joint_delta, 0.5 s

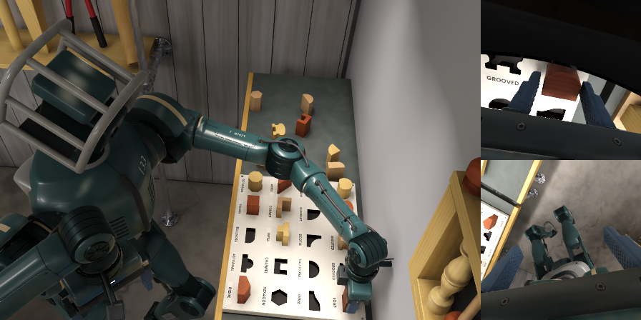R joints 149 53 -103 114 -43 108 -95, 291 -218 367, 0 0 -100, -35 -94 0, 110. L joints 83 18 -81 51 80 -91 57, 614 162 65, 0 0 -100, 42 -91 0, 54. Torso joints 346. Base. Camera 649 -426 1124, -34 58 -74, 86 51 1

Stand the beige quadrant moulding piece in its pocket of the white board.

R499500500501500499500500 L541636517655535440446496 B500500500
